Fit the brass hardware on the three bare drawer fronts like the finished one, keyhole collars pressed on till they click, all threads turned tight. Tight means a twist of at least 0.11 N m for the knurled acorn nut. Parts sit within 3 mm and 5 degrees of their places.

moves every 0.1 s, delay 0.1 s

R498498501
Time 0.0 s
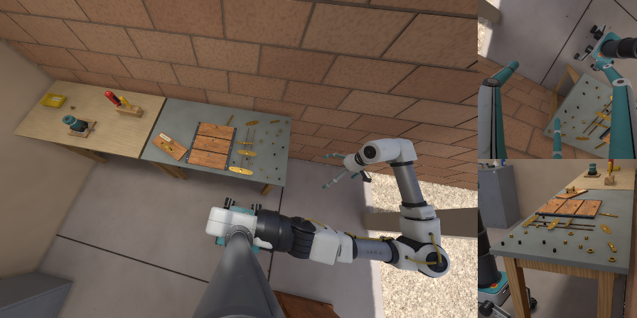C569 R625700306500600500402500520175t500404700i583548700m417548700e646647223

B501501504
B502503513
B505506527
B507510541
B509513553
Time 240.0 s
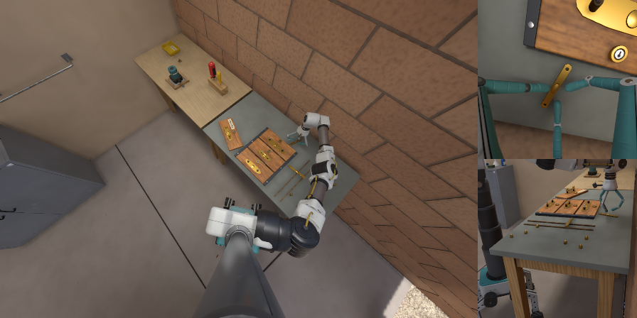C569 R610777392500600499454501589032t500478667i520512667m481512668e605688304

hold
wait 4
R500503499
R501508500
R501514500
R500516500
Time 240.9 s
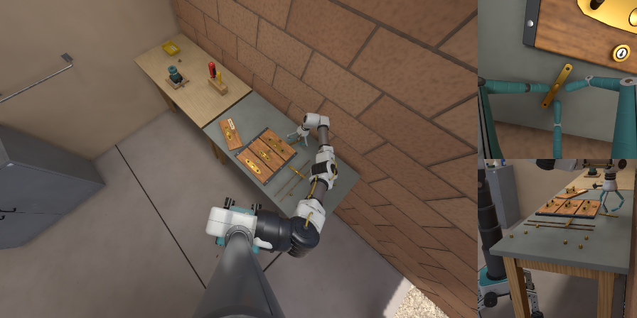C569 R611779393500600499454501589032t500478667i520512667m481512668e604689305

R499515500
R499512500501500500500
R499508499
R499505499
hold
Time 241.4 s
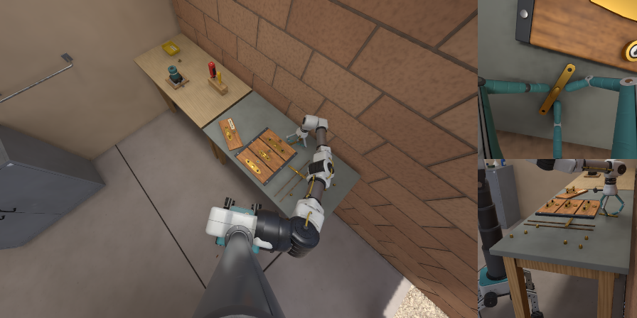C569 R611784393500600500454500589032t500478667i520512667m481512667e602690306

R498501499500500500500t500500501
hold
hold
Rt500500502
Rm500499500
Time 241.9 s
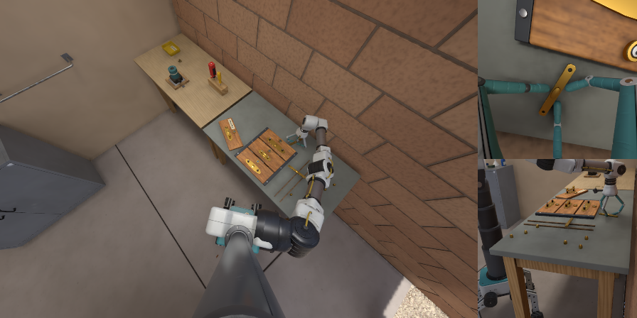C569 R611784394500600500454500589032t500478667i520512667m481511667e602690307

Rt500501501i498499500m502498500
Rt500504500i496497500m504497500
Rm504498500
Rt500504501i496498500m504498500
Rt500504501i496498500m504498500
Rt500499501i496498500m501500500
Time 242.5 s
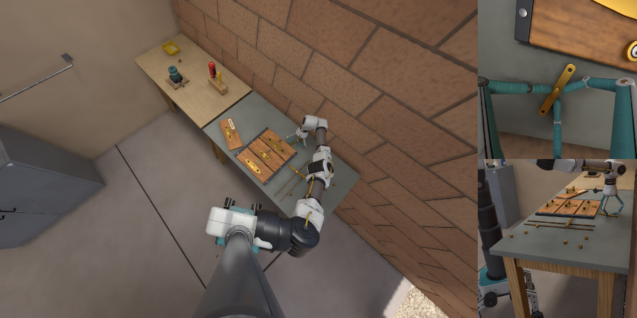C569 R611784394500600500454500589021t500482667i514509668m486509668e602690307

Ri496497500m499500500
Ri496497500
Ri500499500m500499500
Rt500503499i498498498m504497498
Rt500506497i495496496m508496496
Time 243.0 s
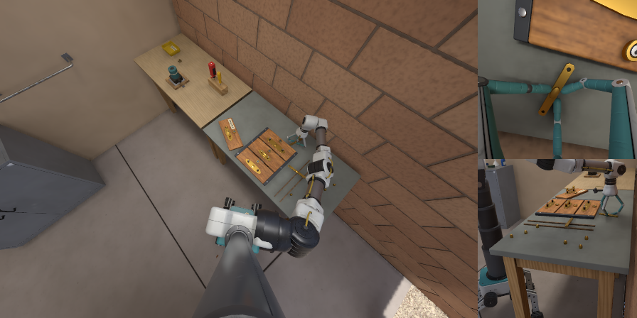C569 R611784394500600500454500589019t500481666i511507667m486508667e601690307

Rt500508496i493495495m508495495
Rt500507497i494495496m505496497
Rt500506498i496494497m502496499
Ri496495497m504496498
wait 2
R499493498
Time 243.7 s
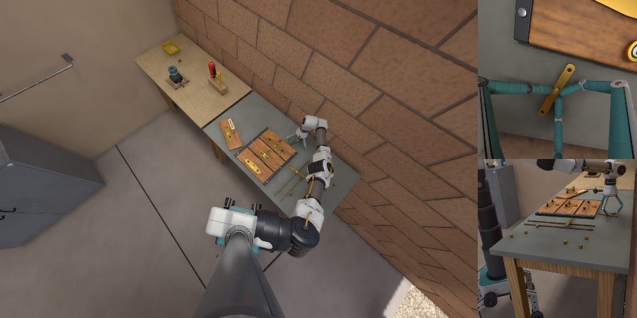C569 R611784393500600500454500589013t500482665i507507665m492507665e601690306

R498484498
R497469498500498500500
R493457496500494500500
R478453486500484500500
R460457475500473500500
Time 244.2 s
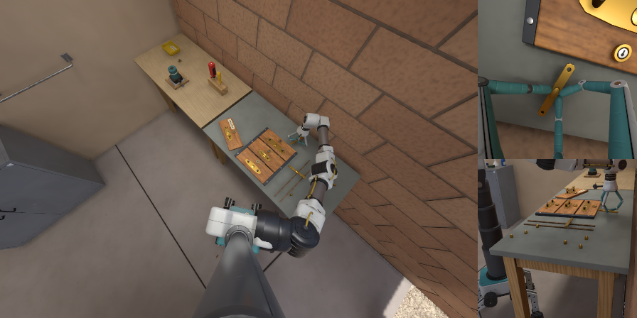C569 R609774392500600500449500586012t500482666i507507665m493507665e607688303

R443467464500464500500
R434475458500460500500
R429483455499458500500
R427488454499458501500
R426492454499457501500
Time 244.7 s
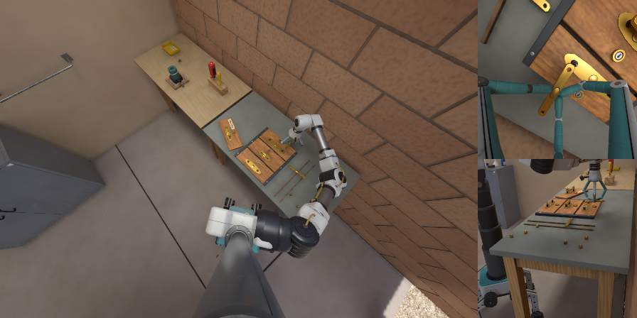C569 R587765378501600501414500552012t500482666i507507665m493507665e615691293

R426494454499457501500
R427496454499457500500
R427498454499458500500
R427499455499458500500
R427500455499458501500
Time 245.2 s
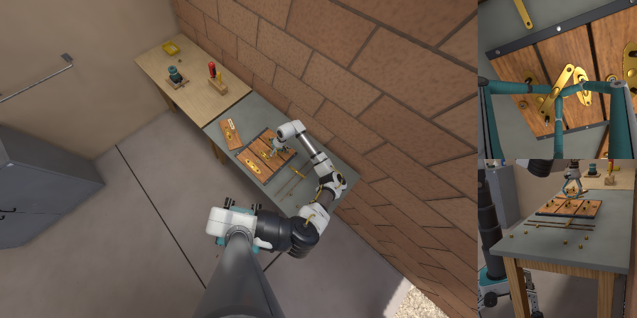C569 R559764361500600501400501498012t500482666i507507665m493507665e615694292

R427501455499458501500
R429503455499458501500
R434504459500462500500
R442505464500466500500
R453505471500473500500
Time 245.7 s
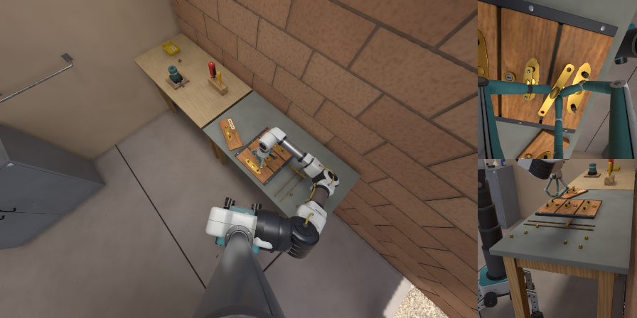C569 R534766345500600500415500448012t500482666i507507665m493507665e608698296

R465506478500479500500
R476505485499486500500
R485505490499491501500
hold
hold
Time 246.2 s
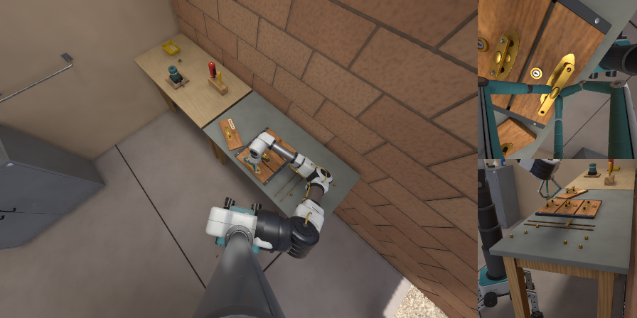C569 R525768339500600500427500432012t500482666i507507665m493507665e603700298

R498500498500499500500
hold
hold
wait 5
R500499500499500499500
R500501500
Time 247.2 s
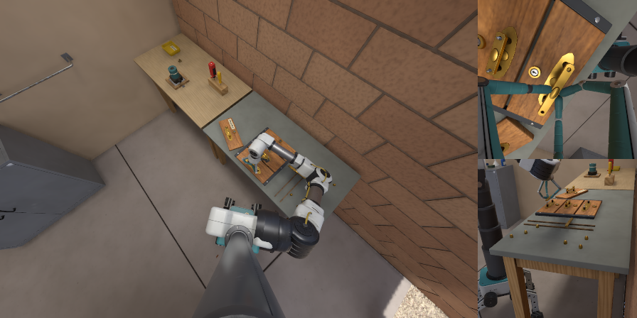C569 R525768339500600500428499431012t500482666i507507665m493507665e603700298

R500503500499501499500
R499505499
R499507499
R499507499500500500500
R499507499
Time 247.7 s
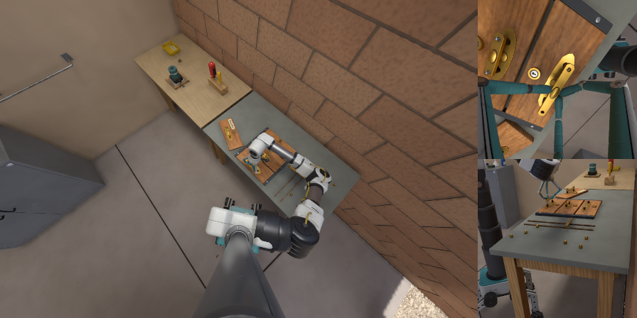C569 R525770339500600498427499432012t500482666i507507665m493507665e603701298

R499507500
R499507499
R499507500
R499505499
R499504500
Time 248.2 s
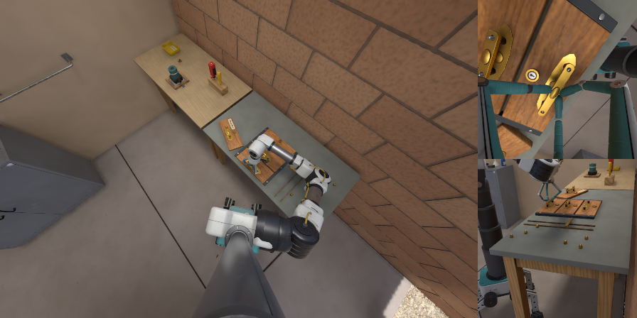C569 R525773339500600498427499432012t500482666i507507665m493507665e602702298

hold
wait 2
R498499499
hold
hold
R499499499t500504499i498497499m501497499
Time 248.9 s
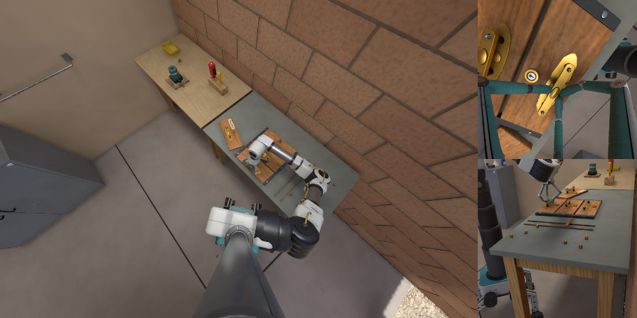C569 R525775339500600498427499432012t500482666i507507665m493507665e602702297

Rt500501500i500499500m500499500
Rt500499500i501500500m499500500
Rt500499500i502501500m498501500
Rt500498500i502501500
Rt500498500i503501500m497502500
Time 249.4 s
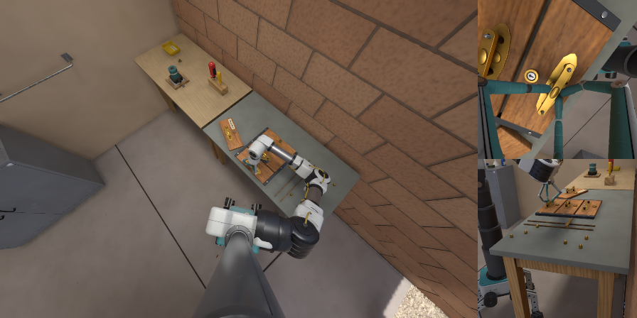C569 R525775339500600498427499432016t500480667i508508666m491508665e602702297

Rt500497499i502501500
Rt500499500i506502501m494502501
Ri506502501m494501501
Rt500502501i506501501m495501501
Rm497500501
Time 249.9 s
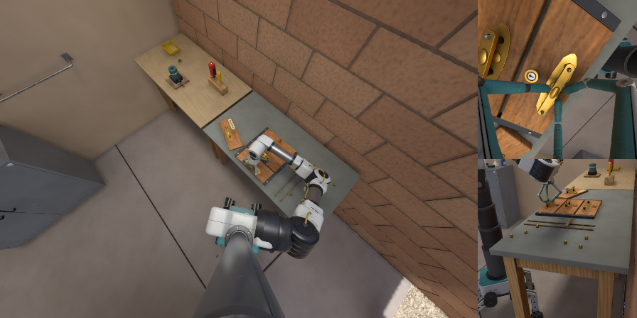C569 R525775339500600498427499432027t500478667i516510667m484510666e602702297

hold
Rm499500501
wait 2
R499492499t500498500i502501500m498501500
R502485499i502501501
R514481498
R529482496499499499500
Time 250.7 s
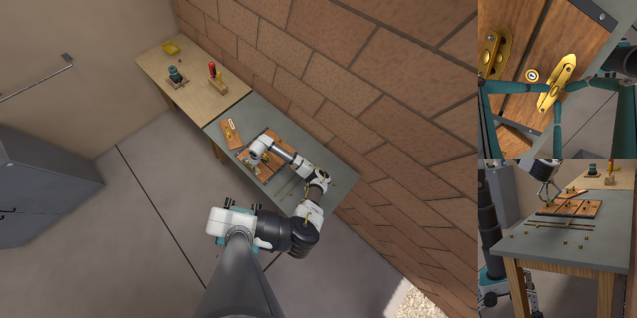C569 R526772339500600498427499432031t500478667i519511668m481511667e604701297

R548486493
R563490491498498498500
R572495490
R576497490498498498500
R577500490498498498500
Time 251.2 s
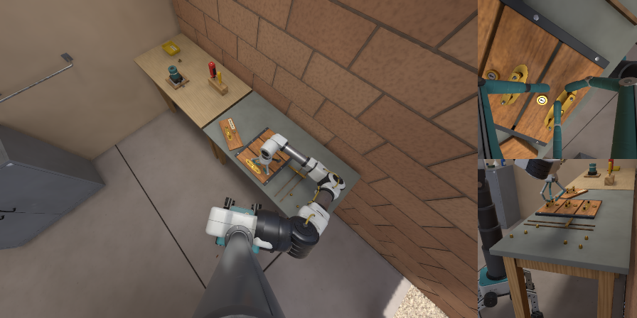C569 R548768337502600497428499430032t500478667i519511668m481511667e619695287

R577502490498498497500
R578503490
R578504490499498497500
R578506489499498498500
R576507489499498498500
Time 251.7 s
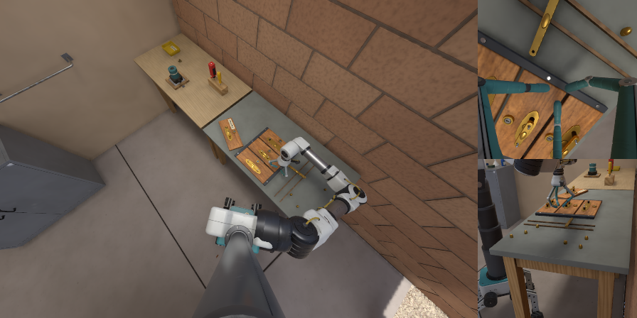C569 R578770333505600495430500428032t500478667i519511668m481511667e633687271

R570508490498498498500
R561508492
R548508494499499498500
R536508495
R523507496
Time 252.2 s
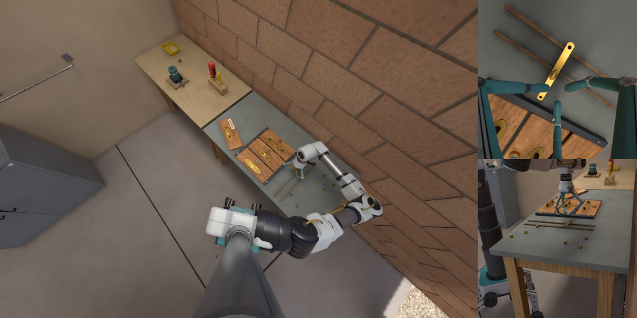C569 R599773331506600493431499427032t500478667i519511668m481511667e638682261

R513506497
hold
R503502499
hold
hold
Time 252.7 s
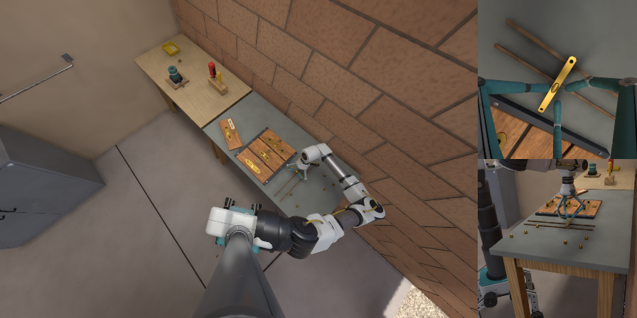C569 R604775330507600493432500427032t500478667i519511668m481511667e639681258

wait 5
R498502499
R498507499
R499512498499499500500
R499514498
R499513498
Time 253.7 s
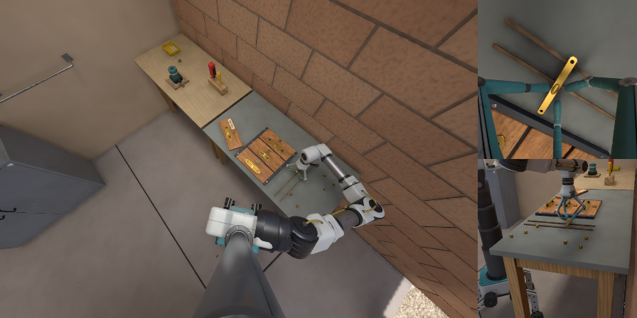C569 R604777330507600493432500427032t500478667i519511668m481511667e638682259

R499511499
R498508499e500500501
hold
hold
R499500499
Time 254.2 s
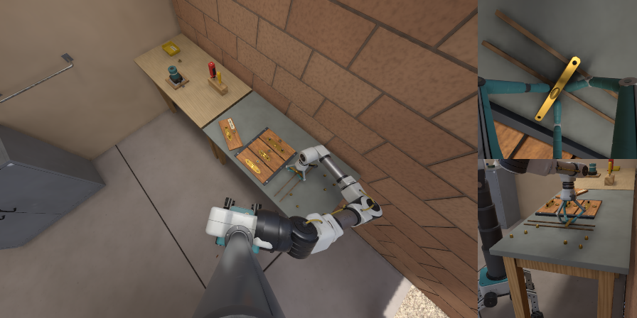C569 R604782330507599492432499426032t500478667i519511668m481511667e638683260

hold
hold
Rt500504501i496497500m504497500
hold
Rt500505500i495497500m504498500
Rt500505500i495497500m504498500
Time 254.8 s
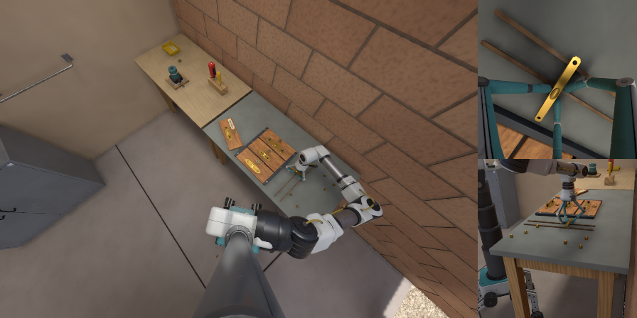C569 R604782330507599492432499426024t500481668i516509668m484509667e638683260

Rt500501500i495497500m504498500
Ri495497499m499500500
Ri495496499m499500500
Rt500502499i499499499m501499500
Rt500505497i497497498m505497498
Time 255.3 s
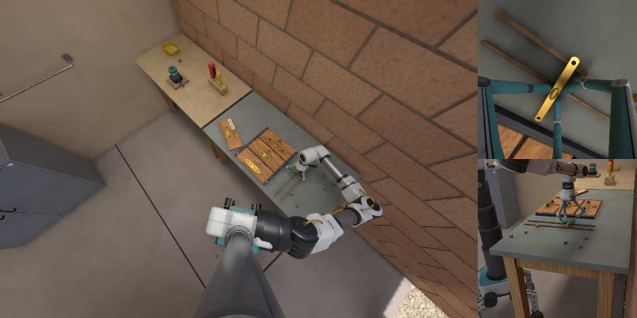C569 R604782330507599492432499426019t500481669i511507668m486508668e638683260

Rt500508496i494495496m508495496
Rt500509495i492494494m508495495
hold
Ri495494496m503495498
hold
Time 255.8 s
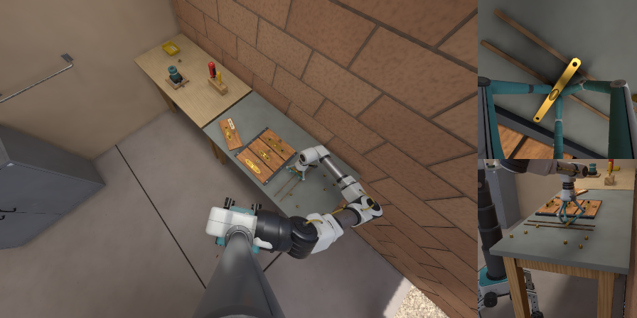C569 R604782330507599492432499426013t500483667i508507666m492508665e638683260

Ri496493497m501494499
hold
hold
R498490500
R497483503
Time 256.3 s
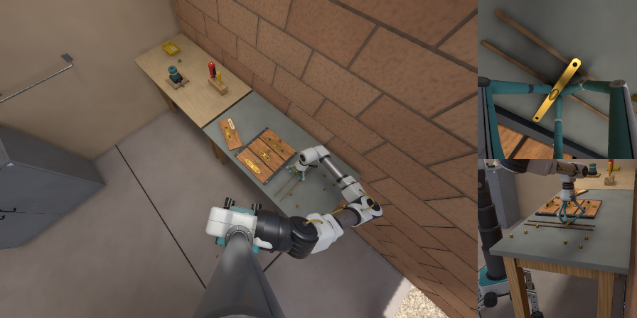C569 R604782330507599492432499426013t500483667i507507667m492507666e638683260

R490475513501501500500i497492496m501494498
R481473526502501501500
R469473544502502501500
R461474557502502502500
R455477566503502502500i498492496m500494498
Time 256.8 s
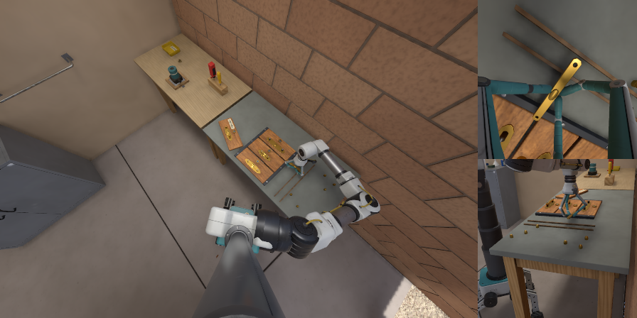C569 R597773341506600494431500428013t500483667i507507667m492507666e634684268

R452480570503502502500
R450483571504502502500
R451485571503502502500
R454489566503502502500m499494499
R459492558503502502500
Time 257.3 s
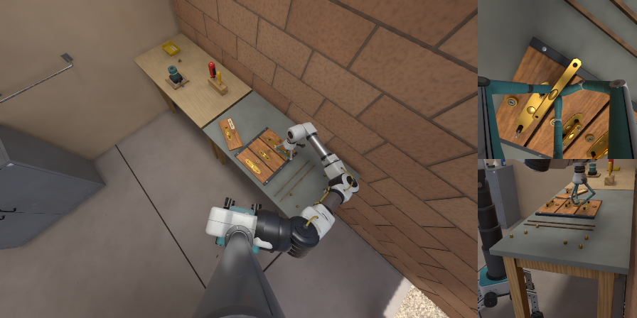C569 R579767367502600497429500429013t500482667i507506666m491507666e619687291

R467496545
R475498534503501501500
R484501522502501501500
R490503514
hold
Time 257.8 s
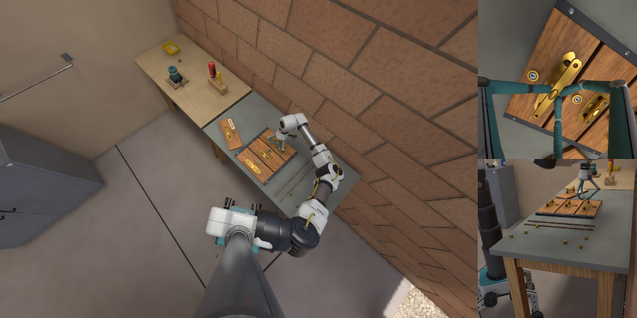C569 R570767380501600499428500431013t500482667i507506666m491506666e609687301

hold
hold
hold
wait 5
R499498498502498501500
R500499497506495503500
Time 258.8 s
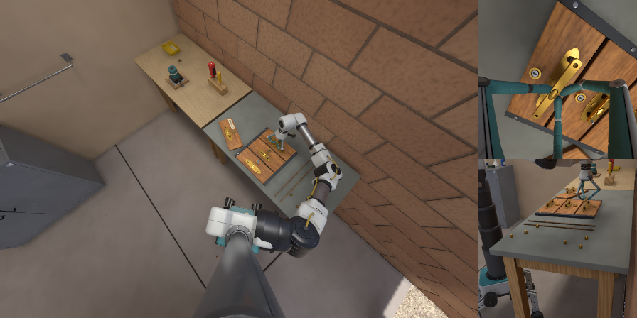C569 R570768381500600499428500431013t500482667i507506666m491506666e609688302

R500501496507494504500
R500504496506495504500
R499506497
R499507499
R499506500
